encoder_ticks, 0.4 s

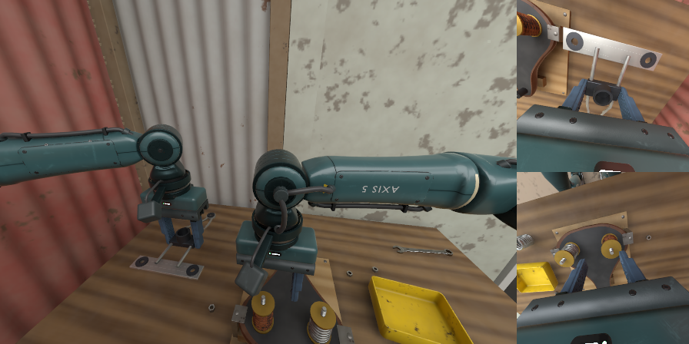R joints 107 12 -88 109 -73 90 -83, 325 28 165, 1 -1 -100, -1 100 -1, 58. L joints 123 56 -107 118 110 -91 59, 384 228 182, 1 -1 -100, -1 100 -1, 56. Torso joints 325. Base. Camera 120 18 469, 90 17 -40, 18 -98 0
3261,2179,1046,3289,1213,3072,1106,58,3445,2688,829,3387,3303,1018,2723,56,325,0,0,2048

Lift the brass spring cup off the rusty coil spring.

3256,2143,1044,3268,1205,3063,1120,58,3447,2720,829,3387,3294,1001,2695,46,325,0,0,2048
